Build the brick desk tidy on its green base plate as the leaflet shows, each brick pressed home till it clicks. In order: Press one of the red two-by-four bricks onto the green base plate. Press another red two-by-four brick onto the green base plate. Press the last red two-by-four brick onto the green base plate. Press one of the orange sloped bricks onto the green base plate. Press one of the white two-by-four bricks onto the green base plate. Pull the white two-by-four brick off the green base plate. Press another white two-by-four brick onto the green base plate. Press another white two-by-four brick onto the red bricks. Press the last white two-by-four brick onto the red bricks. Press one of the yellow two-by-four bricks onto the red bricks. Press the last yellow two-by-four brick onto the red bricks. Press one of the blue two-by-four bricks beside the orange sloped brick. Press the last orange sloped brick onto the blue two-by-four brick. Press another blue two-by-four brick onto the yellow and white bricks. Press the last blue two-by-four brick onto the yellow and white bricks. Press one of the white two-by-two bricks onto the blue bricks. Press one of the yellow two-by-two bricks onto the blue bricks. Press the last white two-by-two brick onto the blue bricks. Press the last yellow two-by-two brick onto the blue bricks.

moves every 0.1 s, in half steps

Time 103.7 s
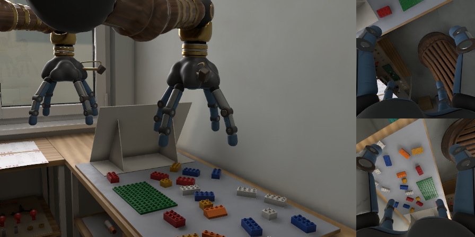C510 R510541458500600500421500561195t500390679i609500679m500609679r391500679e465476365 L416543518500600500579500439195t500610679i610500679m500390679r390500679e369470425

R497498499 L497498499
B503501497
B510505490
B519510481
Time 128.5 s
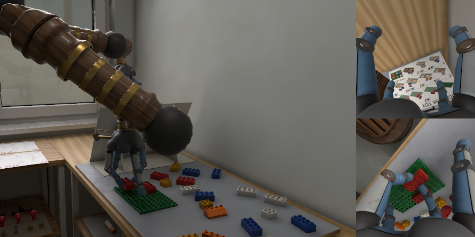C510 R460601532500600500586500551025t500478678i623500675m500523678r377500675e494536434 L441551690520597485560500580195t500610679i610500679m500390679r390500679e438486596

R499514492
R497506492
R496500495
R496500499
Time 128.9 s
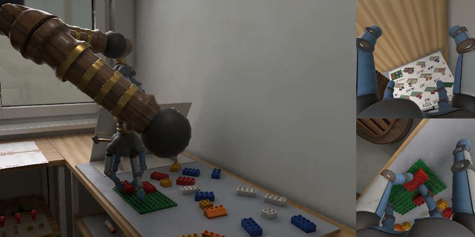C510 R460603532500600500586500551025t500478678i623500675m500523678r377500675e494536433 L441551690520597485560499580195t500610679i610500679m500390679r390500679e438486596

R498504501
R502508499
R501518497
R499526498t500523486i506500496m500467479r494500496
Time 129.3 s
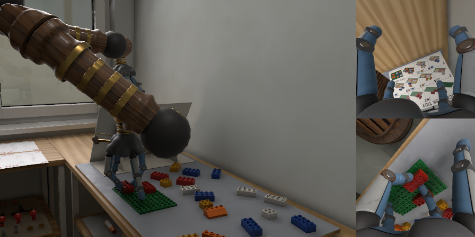C510 R460604532500600500586500551024t500478678i623500675m500522678r377500675e493537433 L441551690520597485560499580195t500610679i610500679m500390679r390500679e438486596

R499526498t500524485m500465477
Rt500525485m500464476
hold
Rm500463475
Rt500519489i504500497m500471483r496500497
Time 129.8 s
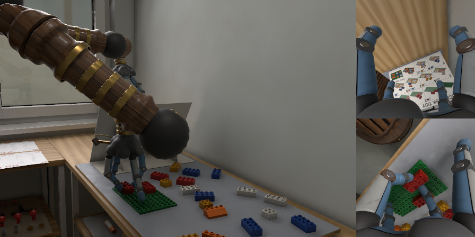C510 R460604532500600500586500551024t500479677i624500674m500523677r376500674e493537433 L441551690520597485560499580195t500610679i610500679m500390679r390500679e438486597

R499512498t500507497i502500499m500489496r498500499e503498501
R499506498t500499500i501500500m500500501r499500500
R499502498t500499500m500501500
R499496498t500499499m500501499
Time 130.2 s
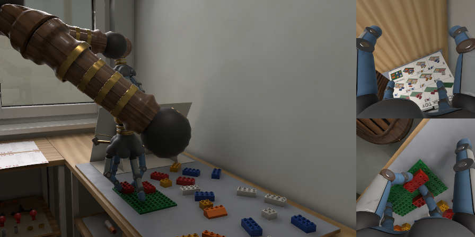C510 R460604532500600500586500551028t500476678i623500675m500524678r376500674e494536433 L441551690520597485560500580195t500610679i610500679m500390679r390500679e438486597

R499478498t500499499i499500500m500502499r501500500
R503460501t500495500i507500495m500504500r493500495
R514446516500494500500t500494501i514500490m500505501r485500490
R531444534500486500500t500496501i516500489m500503501r484500489e528460537
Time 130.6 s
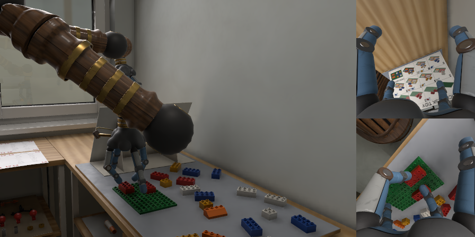C510 R461597533500600500585499553037t500472678i629500670m500528678r370500670e496534435 L441551690520597485560499580195t500610679i610500679m500390679r390500679e438486596

R550464557500478500500t500499501i515500489r487500490e529454551
R567488574500472500500i510500492e523456560
R573500580501468502500i506500495m500501500e518458564
R573504580500468500500r495500496e515462565
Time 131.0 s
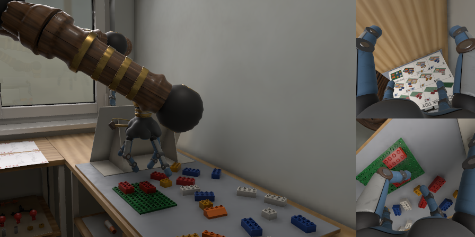C510 R475592549499600499573501569039t500471679i644500660m500529678r361500664e501524448 L441551690520597486560499580195t500610679i610500679m500390679r390500679e438486596

R570508577502470499500i503500497e508466565
R563514571504472499500i502500498r495500496
R545526548504480499500r496500496
R525536523501490497500r497500497
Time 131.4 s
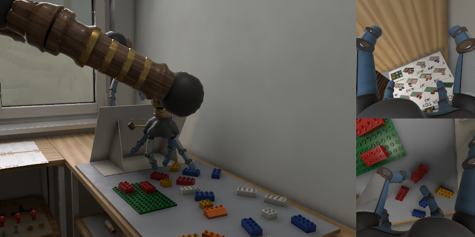C510 R488596564499600499557501582040t500471679i644500659m500530678r356500660e502518461 L441551690520597485560499580195t500610679i610500679m500390679r390500679e438486596

R510526505501496497500i503500497
hold
hold
hold
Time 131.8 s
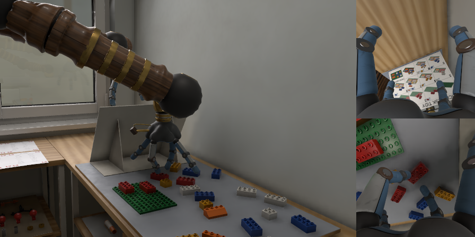C510 R490599565500600500556500583040t500471679i644500660m500530678r354500658e501519461 L441551690520597485560500580195t500610679i610500679m500390679r390500679e438486596

R498504494502498499500
R497508491500494500500
R497518491500494500500
R499524492
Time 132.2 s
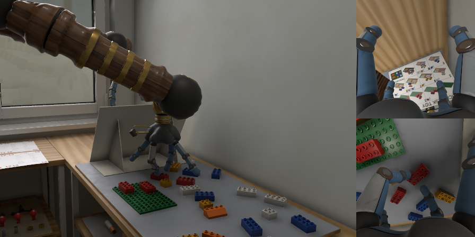C510 R489602564500600500553500585040t500471679i644500660m500530678r354500658e501520460 L441551690520597485560500580195t500610679i610500679m500390679r390500679e438486596

R498522494500498500500
R499514498t500503500i502500498m500498500
Rt500505500m500493500
Rt500505500m500491500
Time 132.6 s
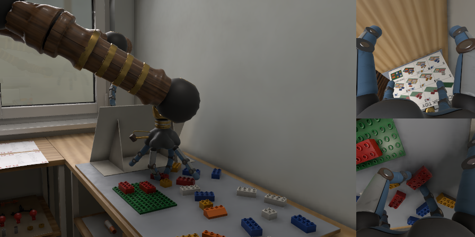C510 R489605564500600500552500585035t500473679i643500660m500528679r354500658e500522460 L441551690520597485560500580195t500610679i610500679m500390679r390500679e438486596

R499496496t500505500m500496500
R499492496t500502500m500498500e503492503
R499474496t500510494i501500499m500486492r503500503e509484501
R497454492500496500500t500518489i498500502m500472483r508500506e512480498
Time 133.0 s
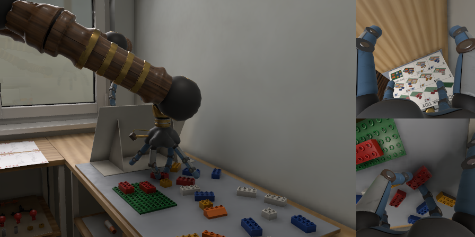C510 R489603563500600500552500585027t500477679i642500661m500524679r354500658e501520460 L441551690520597485560500580195t500610679i610500679m500390679r390500679e438486596

R489440474500482500500t500522486i494500505m500467478e517474481
R480438456500466500500t500523486i492500506m500465477r508500506e521470465
R474456439500454500500t500524485i491500506m500464475r508500506e520474455
R469478430500448500500i493500505r508500505e517480447
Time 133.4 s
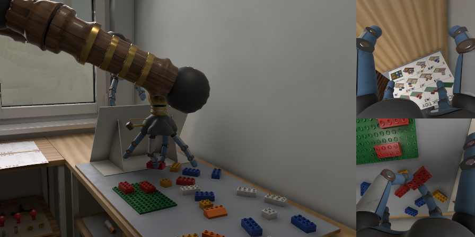C510 R486591555501600501531499595025t500478678i634500668m500522678r365500666e505514452 L441551690520597485560500580195t500610679i610500679m500390679r390500679e438486596

R468492427499446503500i492500505r508500505e513484447
R468498427499444503500i492500505r508500505e511484447
R468500428498444501500r508500505
R468502428498446501500i495500503r509500505
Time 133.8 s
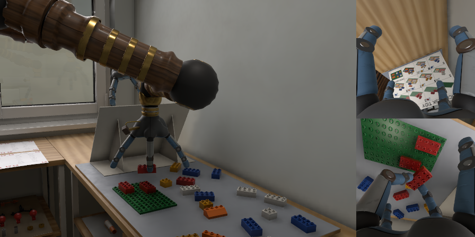C510 R479590539500600501489499599025t500478678i625500673m500522678r375500672e508511439 L441551690520597485560500580195t500610679i610500679m500390679r390500679e438486596

R468506428498446501500i496500502r509500504
R469512430498448501500
R475526447498462501500e502490470
R484536467498476501500i498500501r502500501
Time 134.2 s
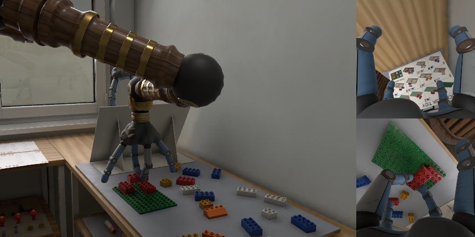C510 R472593525501600501454500589025t500478678i621500675m500522678r383500676e509507429 L441551690520597485560500580195t500610679i610500679m500390679r390500679e438486596

R493526486
hold
R499498498500500500500
hold
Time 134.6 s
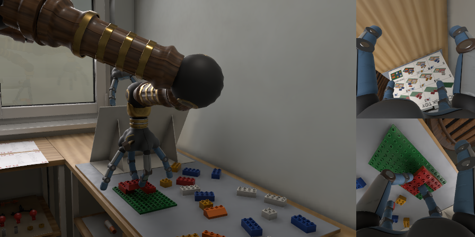C510 R472597524500600500449500586025t500478678i620500676m500522678r385500677e509508428 L441551690520597485560500580195t500610679i610500679m500390679r390500679e438486596

R499500498
R500512500
R499522503500498500500
R499526503
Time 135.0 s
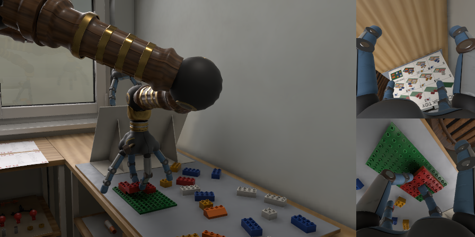C510 R472600524500600500448500586025t500478678i620500676m500522678r385500677e508509428 L441551690520597485560500580195t500610679i610500679m500390679r390500679e438486596

R498524501
R499514503
R499504504
R501500502
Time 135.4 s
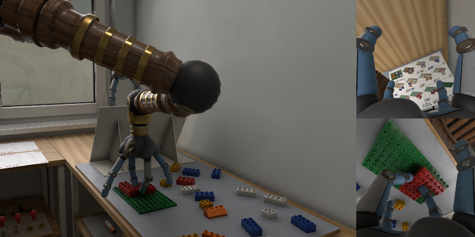C510 R472603525500600500448500586025t500478678i620500676m500522678r385500677e507511429 L441551690520597485560499580195t500610679i610500679m500390679r390500679e438486596

R501500497
R499502496
R495508498
R495518498
